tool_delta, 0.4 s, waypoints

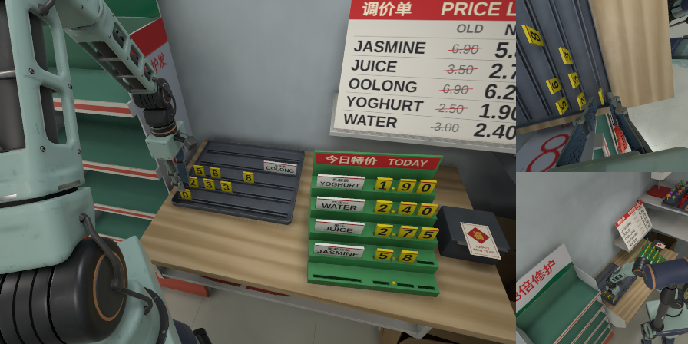R -255 563 580, 0 100 0, -24 0 -97, 26. Base. Camera 658, -4 68 73, 100 5 0

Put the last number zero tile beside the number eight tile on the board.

R495498507501499500500
